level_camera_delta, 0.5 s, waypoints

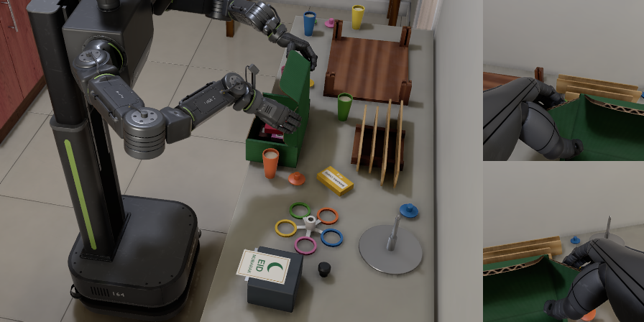R 126 1068 1327, 47 71 53, 75 0 -66, 44, tips 12 11 104, 17 68 106, 3 68 105, -11 68 102, -23 71 91. L 179 1068 1552, 19 71 -68, -97 0 -26, 44, tips 12 -11 104, 18 -68 105, 3 -68 105, -10 -68 102, -23 -70 92. Base. Camera 1257, 0 68 73, 100 0 0

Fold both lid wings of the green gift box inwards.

R511493450488466507507t500496500i500504500m500504500r500504500l500502500 L532493540514534501507t501504500i500496500m500496500r500496500l500497500 B500500500
